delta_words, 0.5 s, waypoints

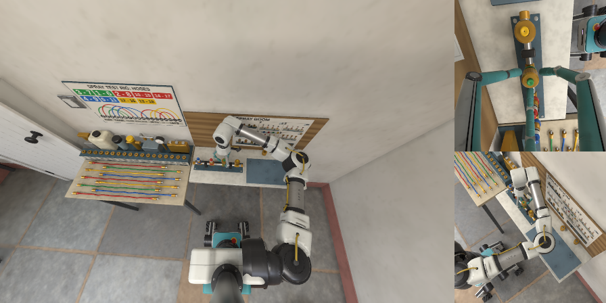R -21 890 411, 0 100 0, -63 0 -77, 38, tips 0 -25 199, 22 13 199, -22 13 199. Base. Camera 979, 0 88 47, 100 0 0

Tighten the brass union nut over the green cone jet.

R right 0 ccw 67 close 1t500500500i500500500m500500500 B500500500
